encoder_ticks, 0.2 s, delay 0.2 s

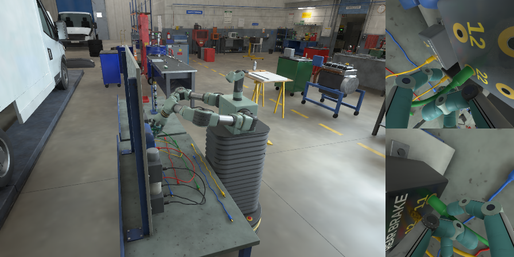R joints 96 44 -111 97 -131 62 49, 634 -243 125, 50 8 -86, -87 4 -50, 16, tips 0 28 103, 9 -1 133, -10 -1 133. L joints 106 16 -97 88 -121 74 62, 630 -33 288, 50 -29 -82, 87 17 47, 31, tips 0 -28 103, 19 -11 146, -18 -11 147. Torso joints 308. Base. Camera 800 1439 973, -27 -87 -42, -96 29 1
3143,2552,788,3157,562,2751,2604,16,0,28,103,9,-1,133,-10,-1,133,3250,2232,950,3051,674,2887,2755,31,0,-28,103,19,-11,146,-18,-11,147,308,0,0,2048

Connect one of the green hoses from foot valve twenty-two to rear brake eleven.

3145,2556,787,3167,557,2754,2609,5,0,28,103,8,2,128,-8,3,128,3251,2233,950,3054,673,2888,2757,31,0,-28,103,18,-11,146,-18,-11,147,308,0,0,2048
